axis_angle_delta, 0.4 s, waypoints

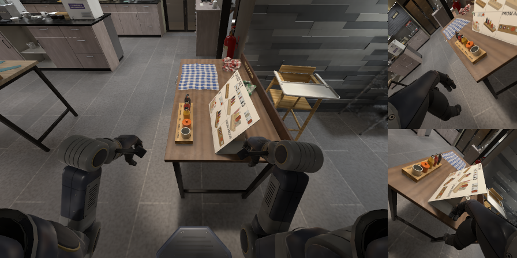R 381 -210 984, 0 0 -100, 100 -1 0, 39, tips 15 20 124, 24 74 125, 6 74 125, -10 40 66, -22 39 60. L 382 220 992, 0 0 -100, -100 0 0, 40, tips 15 -19 124, 24 -74 126, 7 -75 125, -10 -40 66, -22 -39 60. Base. Head 0 49. Camera 110 0 1460, 66 0 -75, 0 -100 0

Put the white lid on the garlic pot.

right position: 0.0 -0.2 0.0; gripper: 4.0; thumb: 0.0 0.0 0.0; index: 0.0 0.0 0.0; middle: 0.0 0.0 0.0; ring: 0.0 0.0 0.0; little: 0.0 0.0 0.0
left position: 0.1 -0.2 0.0; gripper: 4.0; thumb: 0.0 -0.1 0.0; index: 0.0 0.0 0.0; middle: 0.0 0.0 0.0; ring: 0.0 0.0 0.0; little: 0.1 0.0 0.0
base: 0.3 -8.2 0.0
head: 0.1 0.0
